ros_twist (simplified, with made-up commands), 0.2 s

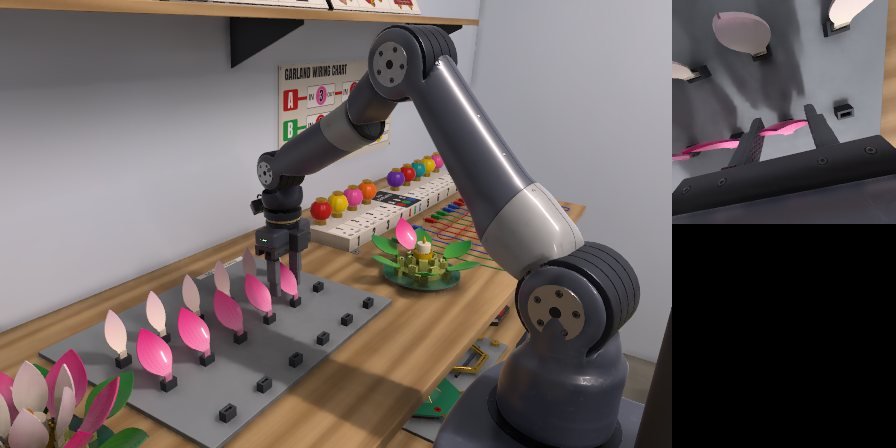R 580 -96 46, -5 0 -100, 2 -100 0, 51. Base. Camera -26 664 525, 51 -79 -34, -83 -56 4

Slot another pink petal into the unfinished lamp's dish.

twist: {linear: {x: 0.000, y: 0.001, z: 0.034}, angular: {x: 0.00, y: 0.00, z: 0.00}}
gripper: {position: 0.046}
cmd_vel: {linear: {x: 0.000, y: 0.000}, angular: {z: 0.00}}
